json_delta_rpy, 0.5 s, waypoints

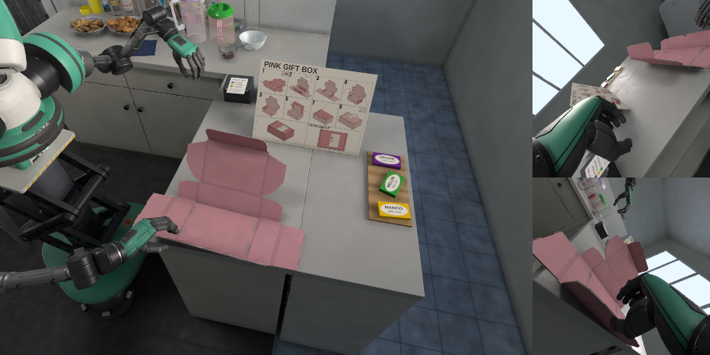R 590 -204 893, 53 35 -77, 6 89 45, 32, tips 15 23 124, 21 70 125, 4 70 126, -12 71 122, -28 73 109. L 457 381 1023, 16 -6 -99, -92 34 -17, 29, tips 15 -25 124, 21 -69 125, 4 -70 126, -13 -70 122, -28 -72 109. Base. Camera 933 -572 1672, -12 63 -76, 98 21 2

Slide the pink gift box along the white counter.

{"right": {"position": {"x": 10.6, "y": 5.8, "z": -26.0}, "rotation": {"roll": 0.1, "pitch": 0.1, "yaw": -0.3}, "grip": 0.12, "thumb": {"thumb_x": 0.6, "thumb_y": 10.7, "thumb_z": -2.0}, "index": {"index_x": 0.0, "index_y": -7.3, "index_z": -1.5}, "middle": {"middle_x": 0.0, "middle_y": -7.1, "middle_z": -1.1}, "ring": {"ring_x": 0.0, "ring_y": -6.3, "ring_z": 0.0}, "little": {"little_x": 0.0, "little_y": -5.2, "little_z": 0.0}}, "left": {"position": {"x": 0.3, "y": 0.0, "z": -0.2}, "thumb": {"thumb_x": 0.1, "thumb_y": 0.4, "thumb_z": 0.1}, "index": {"index_x": 0.0, "index_y": -0.5, "index_z": -0.1}, "middle": {"middle_x": 0.0, "middle_y": 0.3, "middle_z": -0.9}, "ring": {"ring_x": 0.0, "ring_y": 0.1, "ring_z": 0.0}, "little": {"little_x": 0.2, "little_y": -0.4, "little_z": 0.0}}, "base": {"forward": 0.0, "left": 0.1, "turn_left": 0.0}}
